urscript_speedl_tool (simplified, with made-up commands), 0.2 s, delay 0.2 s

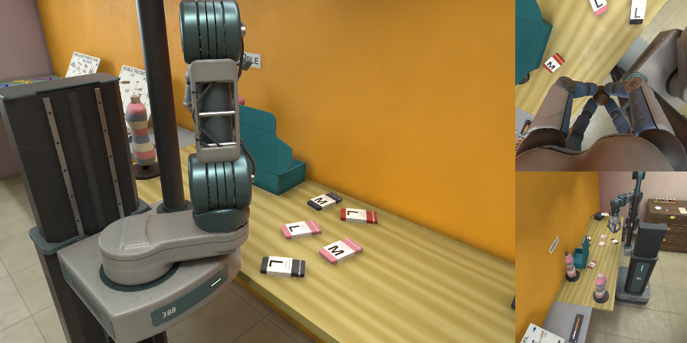R -123 293 920, 0 100 0, -82 0 -57, 22, tips 0 -20 156, 20 0 156, 0 21 156, -21 0 156. Base. Camera 634, 0 44 90, 100 1 0

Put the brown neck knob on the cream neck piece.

speedl(in_tool([0.000, 0.000, 0.000, 0.00, 0.00, 0.00]), a=5)
rq_move(244)
set_thumb([0.000, 0.000, 0.000])
set_index([0.000, 0.000, 0.000])
set_middle([0.000, 0.000, 0.000])
set_ring([0.000, 0.000, 0.000])
set_base([-0.292, 0.002, -0.04])
